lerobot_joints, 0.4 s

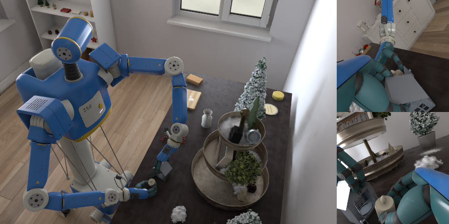R joints 14 50 -53 102 -8 1 121, 484 -65 35, 3 90 -43, 100 -1 4, 29, tips 15 24 124, 21 70 125, 4 67 125. L joints 83 48 -109 94 -30 29 95, 497 33 79, -1 -11 -99, 15 98 -11, 46, tips 16 -17 124, 20 -77 125, 4 -77 125. Torso joints 620. Base. Camera 947 -715 1349, -34 62 -71, 87 49 0
{"right_j1.pos": 13.8, "right_j2.pos": 50.0, "right_j3.pos": -53.0, "right_j4.pos": 101.6, "right_j5.pos": -7.5, "right_j6.pos": 1.1, "right_j7.pos": 121.5, "right_grip.pos": 31, "right_thumb_x.pos": 15.1, "right_thumb_y.pos": 23.9, "right_thumb_z.pos": 124.5, "right_index_x.pos": 21.3, "right_index_y.pos": 69.9, "right_index_z.pos": 125.1, "right_middle_x.pos": 4.0, "right_middle_y.pos": 66.7, "right_middle_z.pos": 124.9, "left_j1.pos": 83.0, "left_j2.pos": 47.8, "left_j3.pos": -108.7, "left_j4.pos": 93.7, "left_j5.pos": -30.1, "left_j6.pos": 28.7, "left_j7.pos": 95.1, "left_grip.pos": 48, "left_thumb_x.pos": 16.0, "left_thumb_y.pos": -16.8, "left_thumb_z.pos": 124.2, "left_index_x.pos": 20.4, "left_index_y.pos": -77.4, "left_index_z.pos": 125.5, "left_middle_x.pos": 3.8, "left_middle_y.pos": -77.5, "left_middle_z.pos": 125.1, "t1.pos": 620.2, "forward.pos": 0.0, "left.pos": 0.0, "turn_left.pos": 0.0}

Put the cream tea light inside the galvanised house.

{"right_j1.pos": 14.1, "right_j2.pos": 49.4, "right_j3.pos": -53.3, "right_j4.pos": 101.6, "right_j5.pos": -7.5, "right_j6.pos": 0.5, "right_j7.pos": 121.4, "right_grip.pos": 15, "right_thumb_x.pos": 16.2, "right_thumb_y.pos": 38.7, "right_thumb_z.pos": 121.3, "right_index_x.pos": 20.4, "right_index_y.pos": 60.6, "right_index_z.pos": 122.6, "right_middle_x.pos": 4.2, "right_middle_y.pos": 62.2, "right_middle_z.pos": 123.4, "left_j1.pos": 83.1, "left_j2.pos": 47.9, "left_j3.pos": -108.8, "left_j4.pos": 93.9, "left_j5.pos": -30.0, "left_j6.pos": 28.5, "left_j7.pos": 95.2, "left_grip.pos": 32, "left_thumb_x.pos": 17.1, "left_thumb_y.pos": -30.8, "left_thumb_z.pos": 122.2, "left_index_x.pos": 20.9, "left_index_y.pos": -66.8, "left_index_z.pos": 123.5, "left_middle_x.pos": 4.0, "left_middle_y.pos": -71.1, "left_middle_z.pos": 123.5, "t1.pos": 620.2, "forward.pos": 0.0, "left.pos": 0.2, "turn_left.pos": 0.0}
